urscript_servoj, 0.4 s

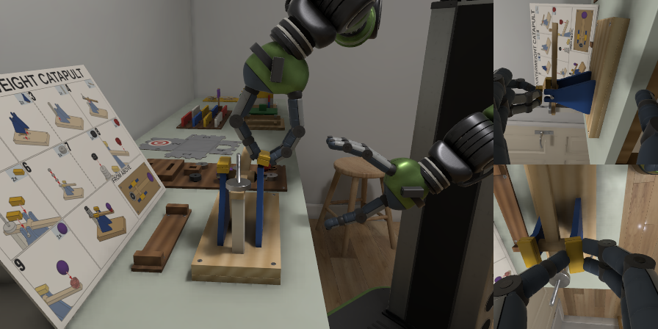R joints -35 11 86 -44 -80 -103, 536 -8 916, 14 -1 -99, -76 63 -12, 10, tips 0 -14 143, 12 12 146, -12 13 146. L joints -26 -23 81 42 -15 -50, 394 8 838, 76 -64 -4, -3 2 -100, 126, tips 0 75 145, 12 -74 147, -12 -74 147. Torso joints 746. Base. Camera 868 399 1069, -56 -77 -31, -81 59 0
servoj([-0.6120, 0.1860, 1.5036, -0.7681, -1.3986, -1.7896]) # right
rq_move(236) # right
set_thumb([0.000, -0.014, 0.143]) # right
set_index([0.012, 0.012, 0.146]) # right
set_middle([-0.012, 0.013, 0.146]) # right
servoj([-0.4614, -0.3993, 1.4206, 0.7279, -0.2652, -0.8717]) # left
rq_move(0) # left
set_thumb([0.000, 0.075, 0.145]) # left
set_index([0.012, -0.074, 0.147]) # left
set_middle([-0.012, -0.074, 0.147]) # left
set_torso([0.746])
set_base([0.000, 0.000, 0.0000])

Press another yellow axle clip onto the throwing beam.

servoj([-0.6082, 0.1946, 1.4848, -0.7707, -1.3882, -1.7844]) # right
rq_move(255) # right
set_thumb([0.000, 0.024, 0.118]) # right
set_index([0.012, -0.023, 0.122]) # right
set_middle([-0.012, -0.023, 0.124]) # right
servoj([-0.4610, -0.3992, 1.4203, 0.7312, -0.2656, -0.8744]) # left
